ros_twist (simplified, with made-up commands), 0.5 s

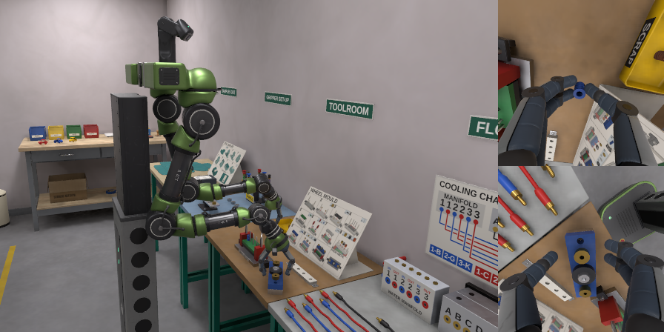R 344 -304 939, 1 0 -100, -86 50 0, 69, tips 0 -44 145, 12 42 147, -12 43 147. L 556 105 932, 0 0 -100, 99 13 0, 11, tips 0 14 146, 12 -14 146, -12 -16 147. Base. Camera -322 -1433 1660, 42 87 -24, 90 -43 2

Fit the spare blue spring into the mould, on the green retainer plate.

right_twist: {linear: {x: 0.000, y: 0.000, z: 0.000}, angular: {x: 0.00, y: 0.00, z: 0.00}}
right_gripper: {position: 0.070}
right_thumb: {thumb_x: 0.000, thumb_y: 0.000, thumb_z: 0.000}
right_index: {index_x: 0.000, index_y: 0.000, index_z: 0.000}
right_middle: {middle_x: 0.000, middle_y: 0.000, middle_z: 0.000}
left_twist: {linear: {x: -0.005, y: -0.005, z: 0.013}, angular: {x: 0.00, y: 0.00, z: 0.00}}
left_gripper: {position: 0.000}
left_thumb: {thumb_x: 0.000, thumb_y: -0.007, thumb_z: -0.004}
left_index: {index_x: 0.000, index_y: 0.005, index_z: -0.002}
left_middle: {middle_x: 0.000, middle_y: 0.006, middle_z: -0.003}
cmd_vel: {linear: {x: 0.000, y: 0.000}, angular: {z: 0.000}}
